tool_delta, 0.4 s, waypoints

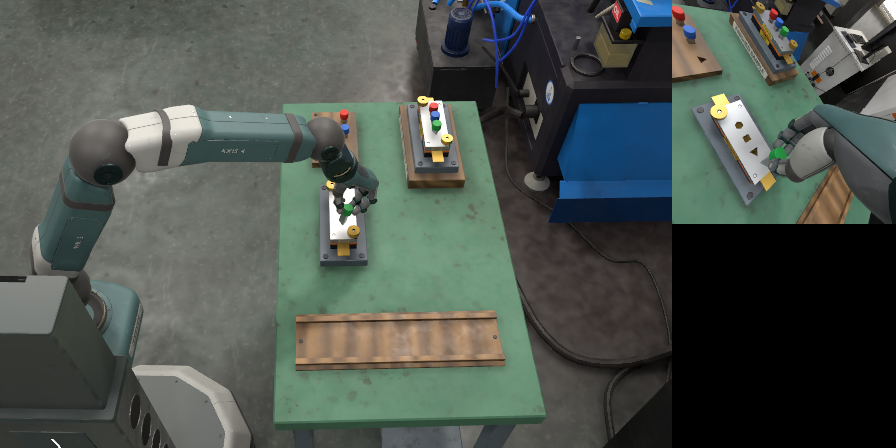R 31 1044 829, -24 97 -9, 90 26 34, 13, tips 15 33 124, 24 61 125, 6 62 125. Base. Camera 1171, 1 80 60, 100 -1 0

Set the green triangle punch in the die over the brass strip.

R519516514512499497487t501508498i499495499m500497499 B500500500
